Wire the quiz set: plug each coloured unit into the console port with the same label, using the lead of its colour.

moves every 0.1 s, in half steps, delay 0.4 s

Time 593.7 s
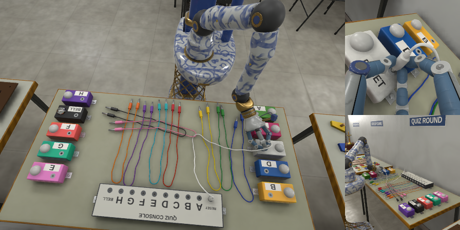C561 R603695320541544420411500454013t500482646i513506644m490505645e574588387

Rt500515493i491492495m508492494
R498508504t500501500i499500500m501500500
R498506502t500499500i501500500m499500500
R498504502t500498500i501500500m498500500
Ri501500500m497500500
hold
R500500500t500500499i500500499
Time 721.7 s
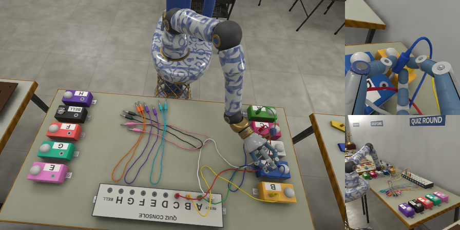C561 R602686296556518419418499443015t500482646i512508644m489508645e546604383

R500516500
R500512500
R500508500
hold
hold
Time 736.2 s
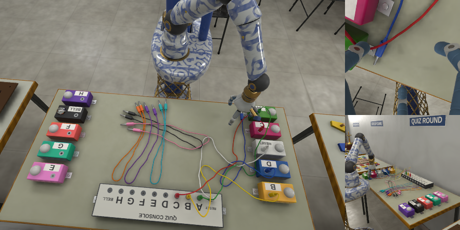C561 R582700365502600505401501513110t500437647i554531647m446531647e546577404

hold
hold
R500502502
R500506506500498500500
R500514510
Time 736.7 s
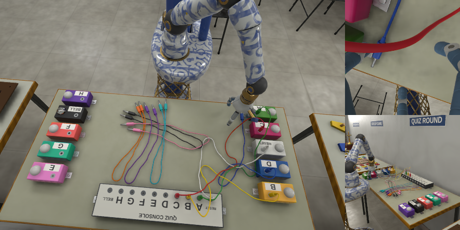C561 R582703366501600507401500513108t500439647i554531647m446531647e547579403

R500520512500496500500
R500524510
R500524506
R500518502
R500510500
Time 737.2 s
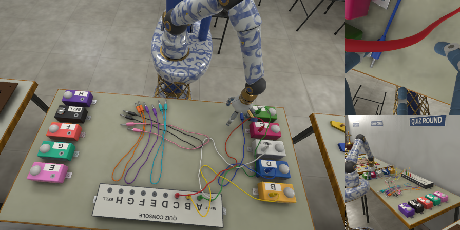C561 R582706367501600507401500512109t500438647i554531647m446531647e547580402

hold
R500502500
Ri498499500m502499500
Ri493496500m507496500
Ri490494500m510494500
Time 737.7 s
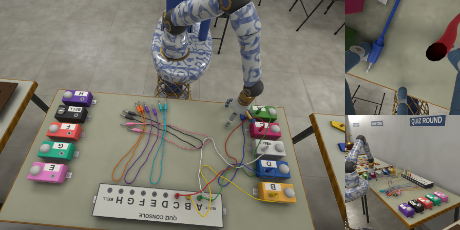C561 R582710368501600507401500511109t500438646i554532647m446531647e549582401

Ri489494500m510494500
Ri489494500m510494500
Ri490494500m510494500
Ri490494500m510494500
Ri490494500m511494500
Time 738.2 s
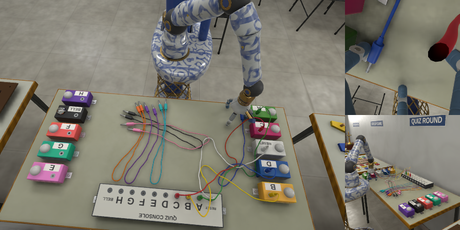C561 R582710368501600507401500511099t500438646i548528647m453527647e549582401

Ri490494500m511494500
Ri490494500m511494500
Ri490494500m510494500
Ri491495500m505497500
Ri496497500m504497499
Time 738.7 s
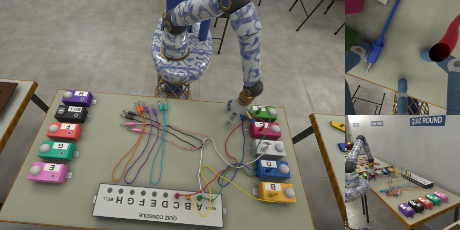C561 R582710368501600507401500511076t500437646i533519647m468519647e549582401

Rt500507500i499499499
Rt500514500i493496497m509495496
Rt500520499i486492492m516491492
Rt500521498i481489490m520489489
Ri486492492m514492492
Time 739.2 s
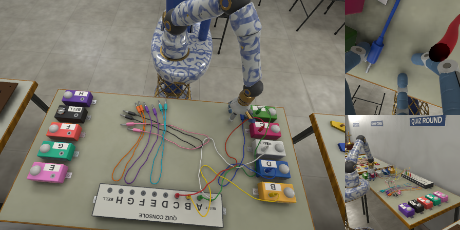C561 R582710368501600507401500511059t500437646i522512647m478512647e549582401

Rt500515497i490494496m508495496
Rt500512498i493497498m505498499
Rt500498502i513509508m485510508
Rt500498503i514510507m485511508
Rt500503503
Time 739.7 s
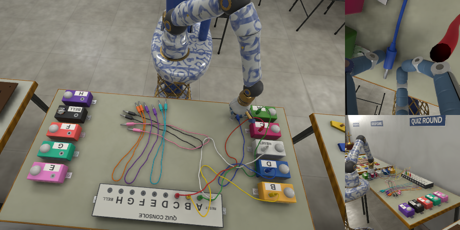C561 R582710368501600507401500511018t500463645i507503638m495501638e549582401

Rt500510501
Rt500502499i498499499m502499499
Rt500507497i488494495m512493495
Rt500512494i481489490m519489489
Rt500514495i483490491m518490490
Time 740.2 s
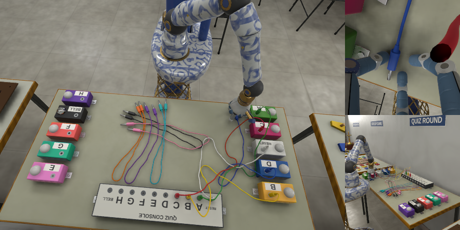C561 R582710368501600507401500511033t500470647i519511646m481511646e549582401

Rt500509496i486492493m515492492
Rt500504499i493495498m508495498
Rt500502499i495497499m504496499
R500502500t500500501i498498501m501498501
Rt500498501i500500501m499500501
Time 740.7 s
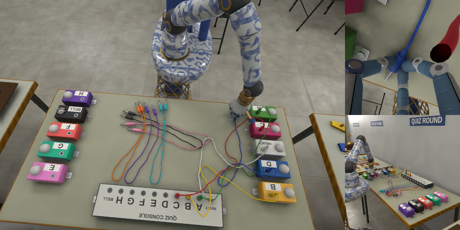C561 R582710368501600507401500511008t500479643i506504640m494504640e549582401

Rt500497502i502501502m498501502
hold
Ri503501502m498501502
Rt500499501i511506502m490505502
Rt500499501m490505502
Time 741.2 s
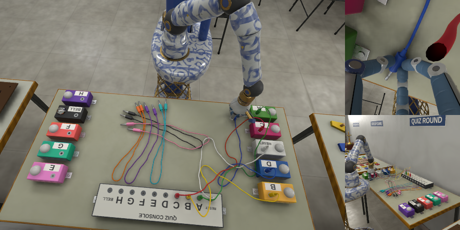C561 R582710368501600507401500511009t500478644i506504643m493504643e549582401

Rt500501501i514507503m487507502
Ri507504502m493504501
hold
Ri501500500
hold
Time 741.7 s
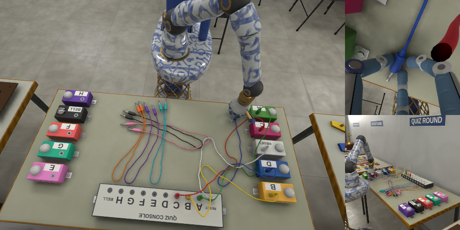C561 R582711368501600507401500511024t500475646i515509645m485509646e549582401

hold
hold
hold
hold
hold
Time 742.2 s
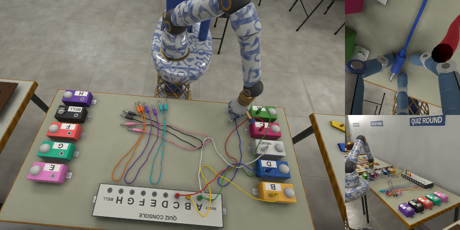C561 R582710368501600507401500511031t500477647i520511646m479512646e549582401

R500500502500494500500
R502500502500488500500
R502502502500482500500
R504502504500480500500t500503500i498499500m502499500
R502502504500486500500t500508500i493496500m507496500
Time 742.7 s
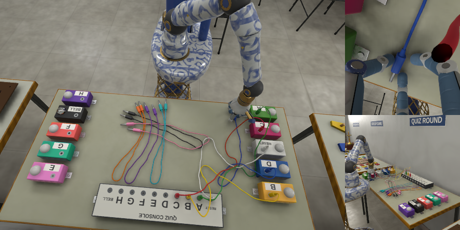C561 R582710368501600507401500511031t500477647i520511646m479512646e549582401

R502502502500492500500t500512500i490495500m510494500
R500504500t500504500i497499500m503498500
Rt500506496i493495495m508495495
Rt500512492i485491490m516490489
Rt500516490i481488487m520488486
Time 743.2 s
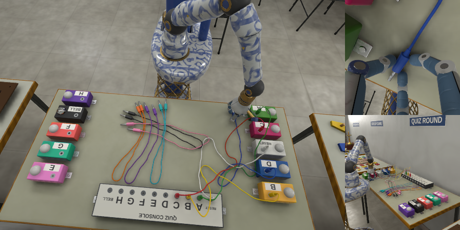C561 R583711369500600507400500497023t500481647i517510646m482510647e549583400

Ri483489489m518488488
Rt500516492m517488490
Ri485489491m516488490
hold
hold
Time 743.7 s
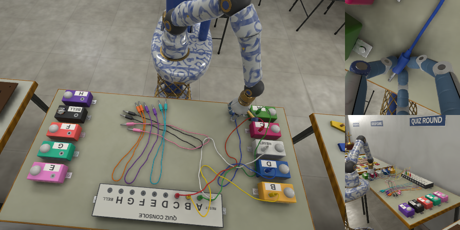C561 R583711369500600507400500496016t500483646i513508644m487509645e549583400

R500486500
R500468500
R498440500t500517492i486488491m515487490
R494416496498500500500
R484400486494500500500
R474398476490500500500
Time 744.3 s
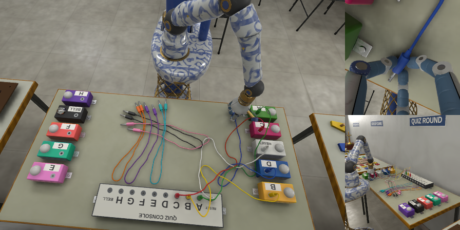C561 R583710369500600507400500496016t500483646i513508644m487509645e549582400

R462404463488500500500
R455410455486500502500
R449414447482500502500
R447420447480500500500t500518491i486487491m514486490
R441428441478500500500
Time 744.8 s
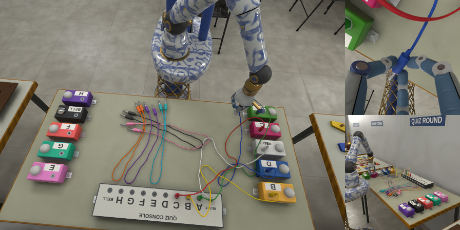C561 R580689366501600502400501496016t500483646i513508645m487508645e541570410

R437440435476500500500
R431462429474500500500
R427480427472500500500
R425494425472500500500
R425498423470500500500t500518491i487487491
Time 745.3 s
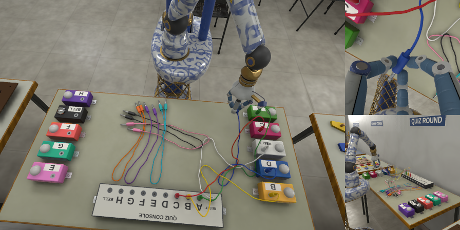C561 R567667352501599486400501496016t500483646i513508645m486508645e529561419

R425502423470500500500
R425502425470500500500
R425502425470500498500
R425502425470500498500
R425502423470502500500i488487491m513486491
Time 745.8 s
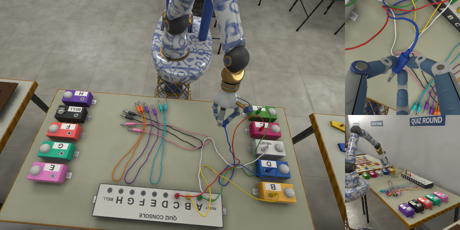C561 R548662332502593463400501495016t500483646i513508645m486508645e523559420

R425502423470502500500
R425504423470500500500
R423504423470500498500
R425504421470500498500
R427504423470500498500e453536447
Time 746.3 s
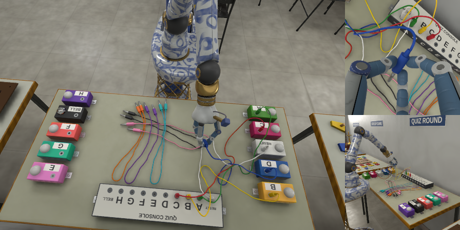C561 R528662311503580440400501495016t500482646i513507645m486508645e518561413

R427512423470500500500e457544443
R431520427472500498500e459550441
R443532437470500498500
R459542453470500498500t500519490i489487492m512486491
R480548472470500498500
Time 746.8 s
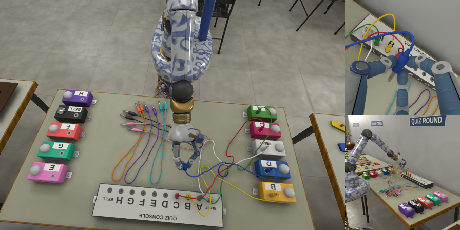C561 R509662290504562422400501495016t500482646i513507645m486508645e506568400

R492552486470500498500
R498552494470500500500
R500552496472500500500
R500546498478500500500
R500540498482500500500
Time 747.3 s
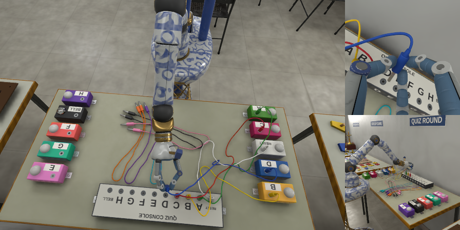C561 R496670275505541409400501495016t500482646i513507645m486508645e499582386

R500528498
R500518498494500498500
Ri490486492m511486492
hold
hold
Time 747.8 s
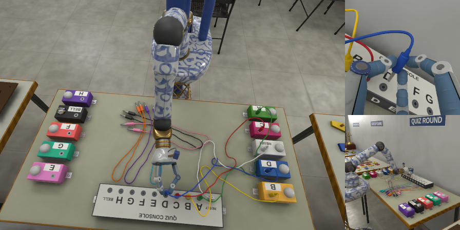C561 R496682274506520402400500494016t500482646i513507645m486508645e498598375

hold
R498506500
R496512500
R496520498500500498500
R496526498
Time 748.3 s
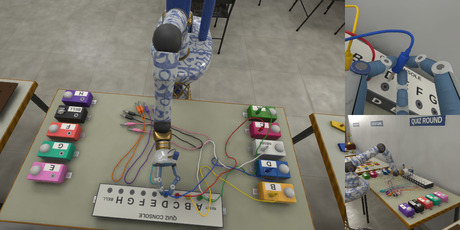C561 R496684274506517402400501494017t500482646i513507645m486508645e497601374

R498526500
R500518500t500520489i491487493m510485492
R500514500
R500514500
R500510502e508508496
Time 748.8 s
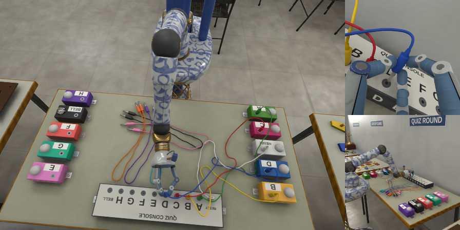C561 R495689274506517402400502494017t500482646i513507645m486508645e496604373

R500506502
hold
hold
hold
R500500502502502500500t500526483i488484490m514484489
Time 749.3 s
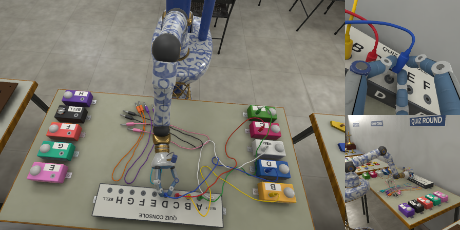C561 R495692274506517402400502494017t500482646i513507645m486507645e496608371

R500498506506502500500t500530480i483482486m519481485
R500498508514500500500t500529481i482481485m520481484
R500500508522500500500t500526484
R500502506528500502500t500526483
R500506504532500502500
R500510504532500502500t500527483i484481487m518481484
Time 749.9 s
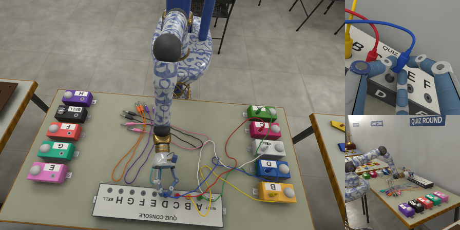C561 R495693274505519402400502495016t500483646i513507645m486507645e497607371

R500512504526500500500
R500514504518500500500
R498512504
hold
Ri484482487m516481485
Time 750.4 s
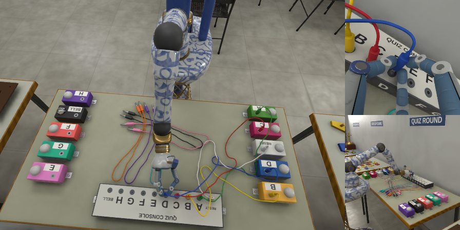C561 R495694274505540408400502496014t500482646i513506644m488506645e498599375

hold
hold
R500500500500500500500
hold
hold
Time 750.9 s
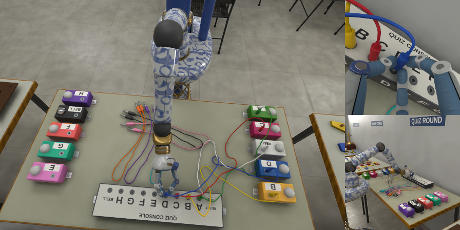C561 R495696275505546411400502496014t500482646i513506645m488506645e498599375

hold
R500500500500500500500
hold
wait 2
Rt500520489i487488492m512487490
R500502502504500502500t500506497i497496498m503496497
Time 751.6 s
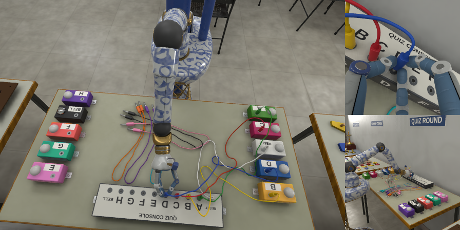C561 R495696274505545411400503496015t500482646i513506645m488506645e498599375

R498504504506498502500t500499500i501500500m499500500
Rt500499500i501500500m498501500
Rt500499500i501500500
Rt500498499i501500499m497502500
Ri501501499m497502500
R500502500m496502501
Rm495502501
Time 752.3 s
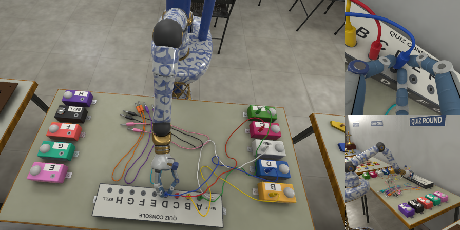C561 R495696275505547412400502495019t500480646i516507645m487506645e497598375

R498500500t500501500m495502502
R498496500m494502502
R498486500504500500500
R500476498510500500500
R500462498520498502500m500501500
R500456498526498504500m502500499
R500460498526498504500t500500501i501500501m500501500
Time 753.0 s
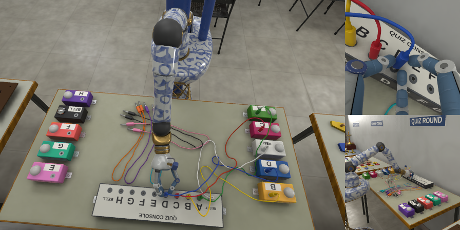C561 R495696275505548412400502495023t500479645i517508645m484508645e497598375

R502472496522498502500t500501501i500501502m502500501
R506484494514500502500t500503501i499501502m503499501
R506494494t500504500i497500501
R508498494502500500500t500505500i496498500m504497500
R504500496t500505500i496498500m504497500
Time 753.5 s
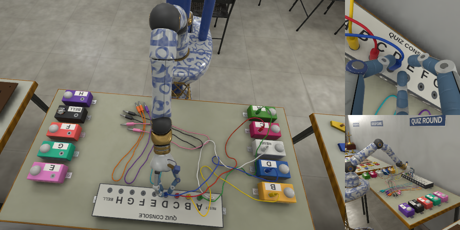C561 R495687275504563423400500494024t500479646i517509645m483509646e495590381

Rt500504500i496497500m504497500
R502502500t500505500i496498500m505498500
R500502500t500505500i496497500m501500500
R500504498t500505500i496498500
R500506498t500505500i496497500
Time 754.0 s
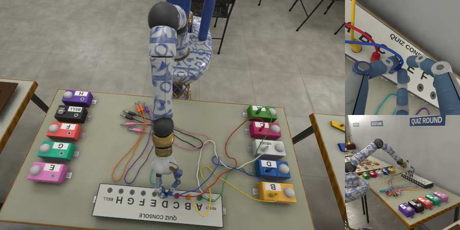C561 R496686274504567426400500494014t500485646i513508647m487507647e494589381

R500512500t500505500i495497500
R500522500t500506500i494497500
R500536500t500502499i496498498m501497499
R498546498t500510495i487493492m509491495
R498552498t500516490i477489485m516486489
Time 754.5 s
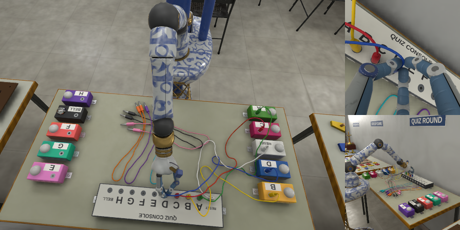C561 R496686273504567426400500494006t500491647i510505647m490508647e494590381

R498540498t500520488i473487482m519484486
R498536498i474488483
hold
Rm514484488
hold
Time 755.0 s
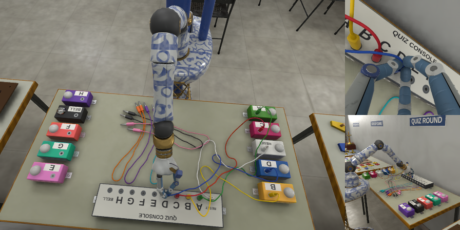C561 R496691274504566425400500494002t500493647i510503647m497509644e495593379

hold
R494526498t500518490i475489484m514488489
R492520500t500509494i484495490m506492494
R490510500t500494498i499503497m492501500
R490504500t500485500i509509500m484506503
R492500504t500484501i510512501m482506504
R496494510t500486501i510511502m484505504
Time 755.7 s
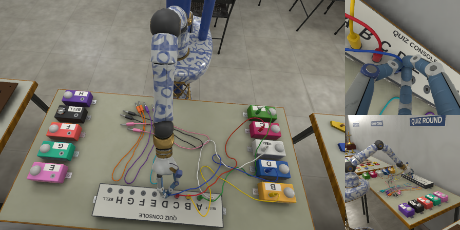C561 R496692274504565424400500494002t500493647i510501647m499509643e495593379

R498486524t500496500i505504500m492500501
R495482542502500502500i501501500m497498500
R493476568506500504500t500502500m500498500
R493474588510500510500
R489476600516502516500t500501500i500499500
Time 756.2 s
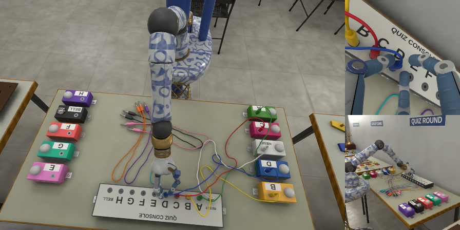C561 R495691275504567426400500494029t500476647i519511647m483513646e494592380

R489480602524504522500
R487486594528504526500
R485492586530506526500
R483496582532506526500
R483498582532506524500
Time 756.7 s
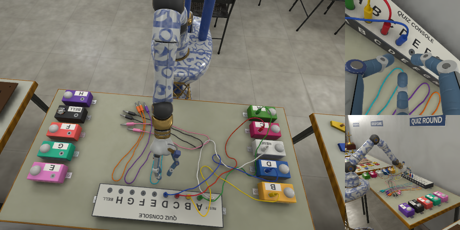C561 R493685293499571430400493495031t500476646i520512646m480512647e499578390

R481498588534506518500e534480532
R477498594536504512500e502478534
R473498596536500506500e470474536
R473502598534496498500e448474535
R469508596532490488500e432476533
